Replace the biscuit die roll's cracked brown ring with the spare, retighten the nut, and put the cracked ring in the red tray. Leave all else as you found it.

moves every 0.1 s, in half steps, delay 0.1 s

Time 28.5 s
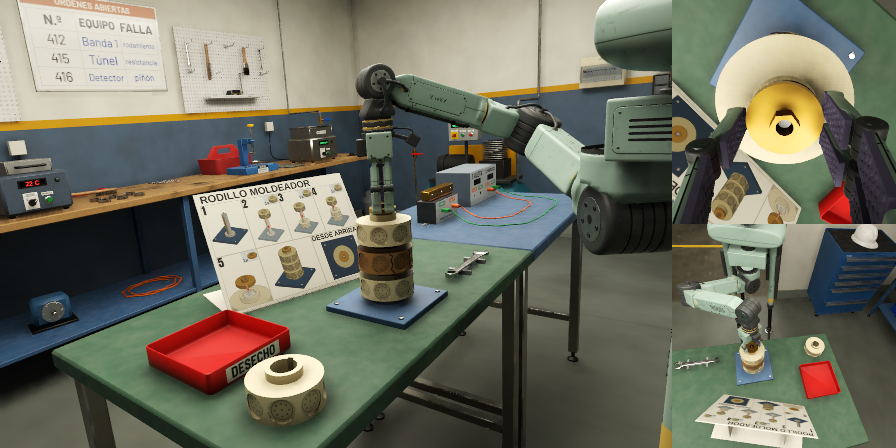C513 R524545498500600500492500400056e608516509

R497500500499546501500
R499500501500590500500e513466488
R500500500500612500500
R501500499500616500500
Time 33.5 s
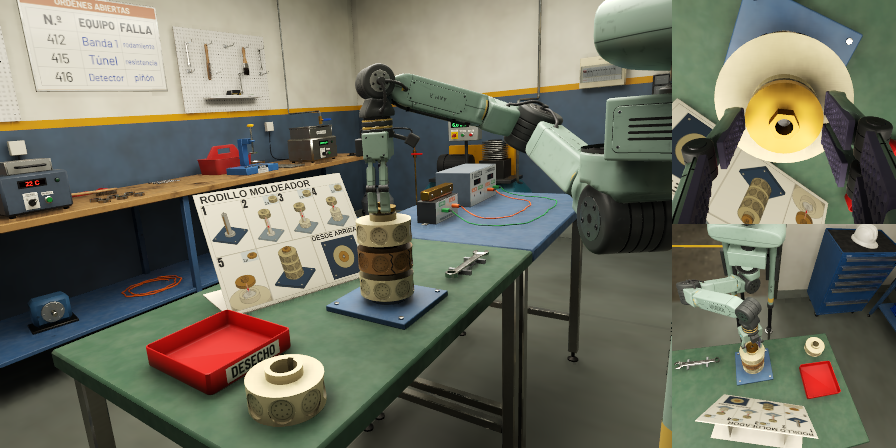C513 R524545498500600500463500407062e609513508

R500498500500616500500
R500500500500620500500
R500500500501618501500e509480489
R500500500501618501500e504498499
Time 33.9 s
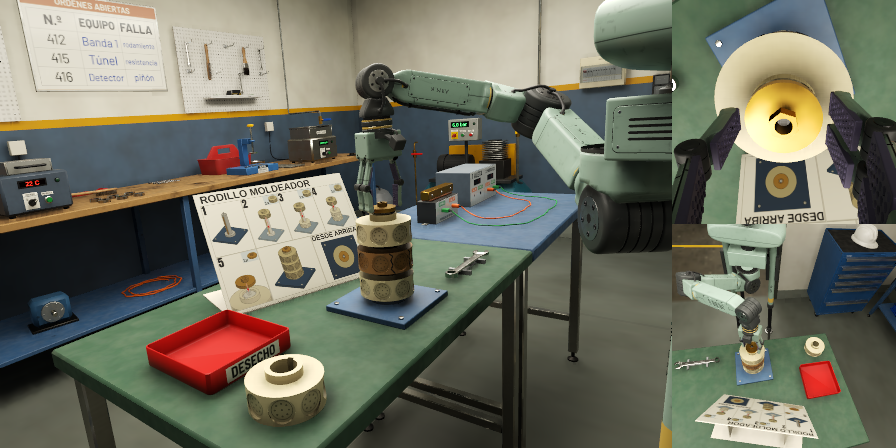C513 R524545498501600500406501465066e611505504

R500500500499618501500e503502500
R499500501499618501500e501498499
R500500500500616500500e501496499
R500498500500618500500e497504503
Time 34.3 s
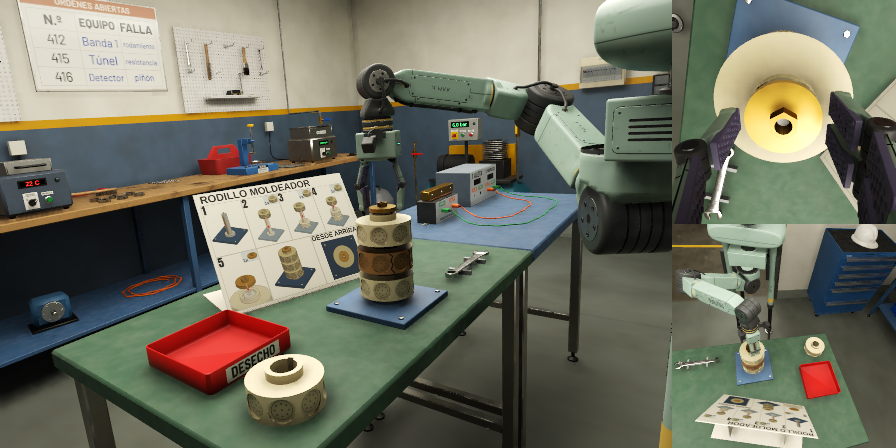C513 R524545498500600500411500546066e612504504

R500500500500618500500e500500500
R500500500500616500500e499504501
R500500500500618500500e503496497
R500500500500618500500e501498499
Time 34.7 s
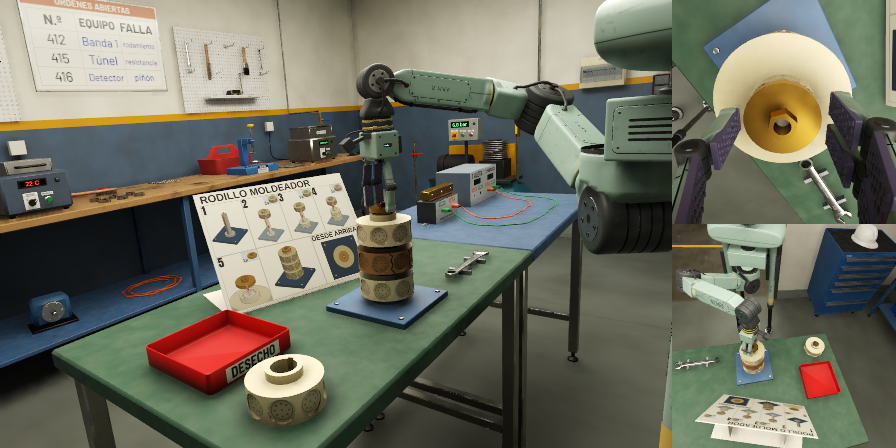C513 R524545498500600500475500597066e612504504

R500500500500620500500e501502501
R500500500500604500484e500506503
R500500500500526500500
R500500500500440500500
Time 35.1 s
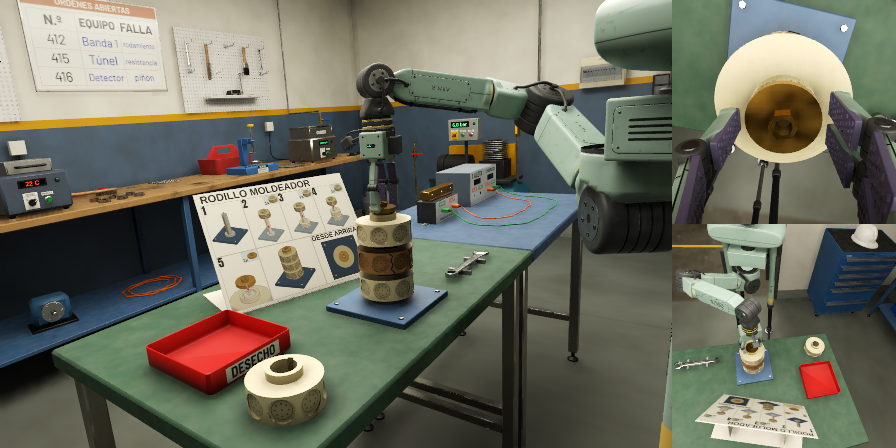C513 R524545498500600500552500585064e612504504

R500500500500392500500
R500500500500382500500
R500500500500382500500e491526511
R501500501500380500500e495516507
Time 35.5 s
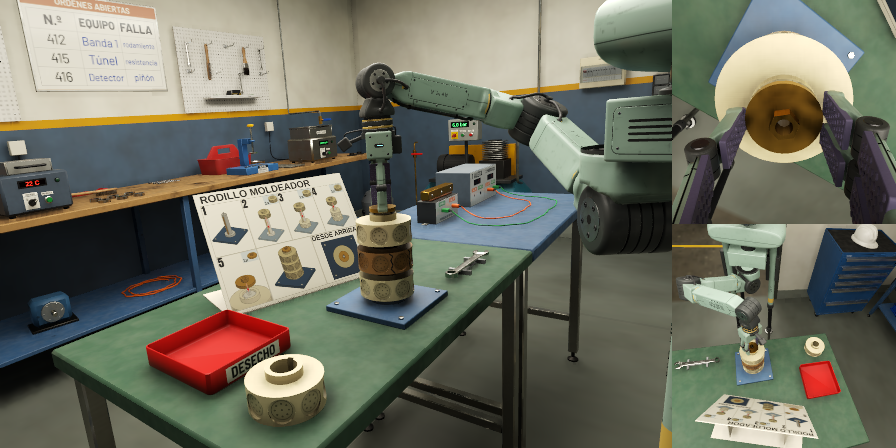C513 R524545498500600500497500600057e609511507

R501500501500382500490e501502501
R500500503500384500500e500500500
R500500503500384500500e501496499
R500500503500382500500e500500500
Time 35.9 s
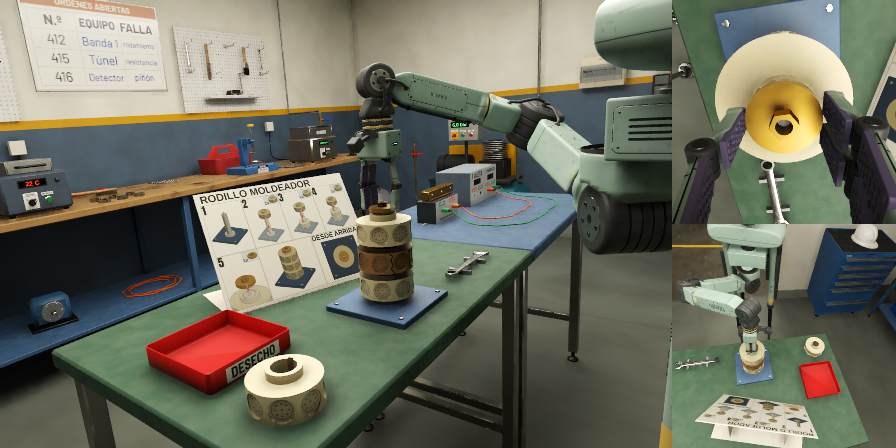C513 R524545498500600500424500565056e609513508

R500500503500382500500e501496499
R500500503500384500500e500500500
R500500503500382500500e501498499
R500500503501380501500e500502500
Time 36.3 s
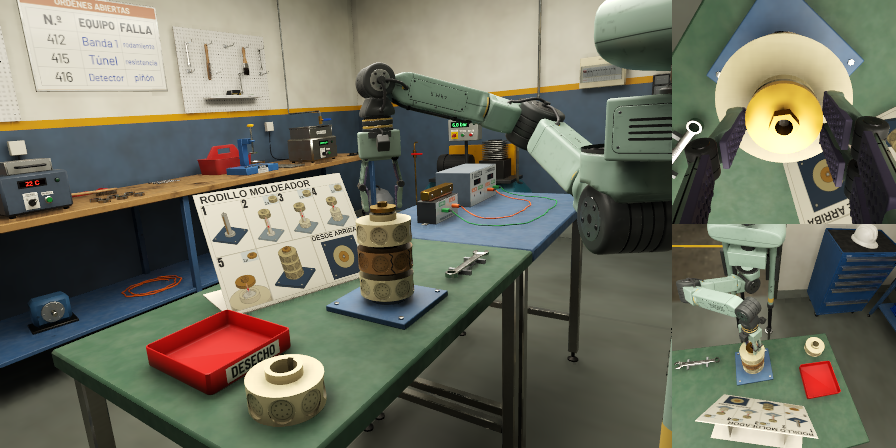C513 R524545498500600500401500488056e609513508

R499500501501382501500e501498499
R499500501500384500500e500500500
R499500501500382500500
R499500501500388500500
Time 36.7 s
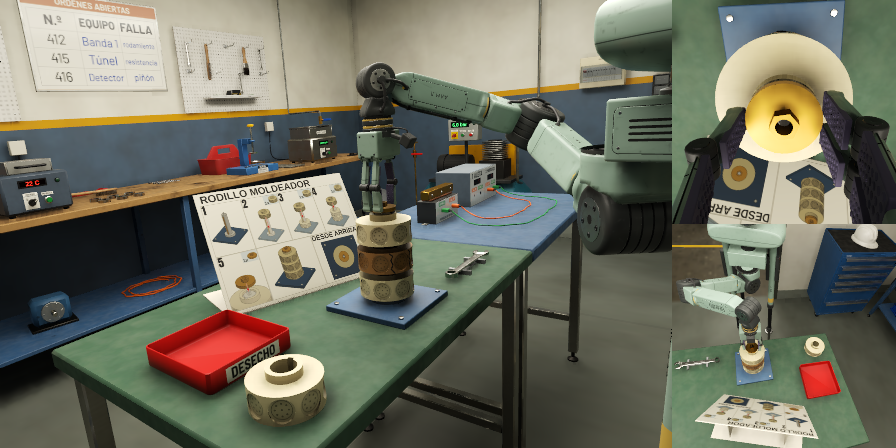C513 R524545498500600500442500419056e609513508

R499500501500430500500
R499500501500472500500
hold
hold
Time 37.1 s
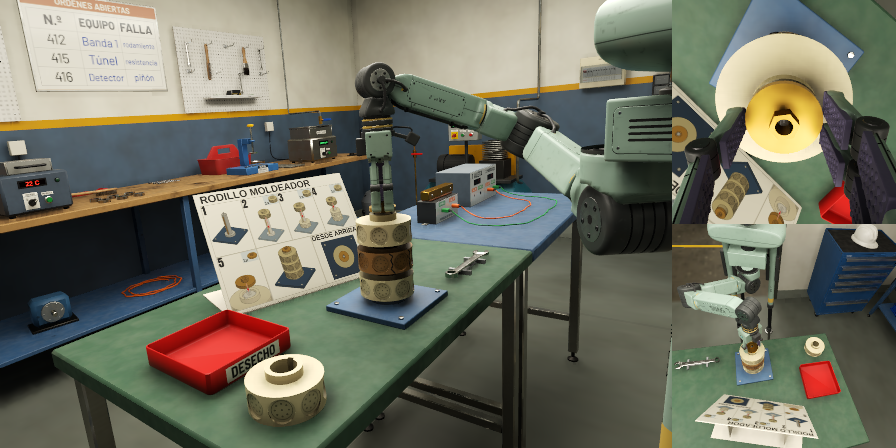C513 R524545498501600500492500400056e607517509

R499500501500548503510
R499500501501594501500e517466489
R500500500500618500500
R500500500500618500500
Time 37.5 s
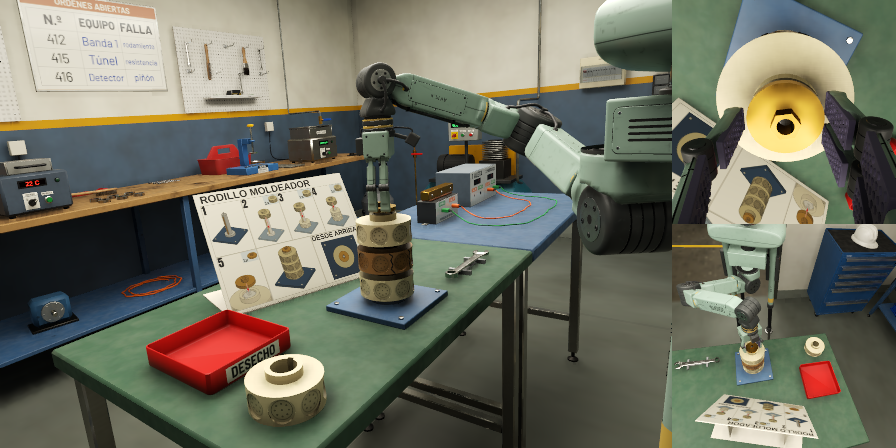C513 R524545499500600500462500407063e608514508

R500500500499618501500e516456479
R500500500499618501500
R500500500500618500500e509478489
R500500500500616500500
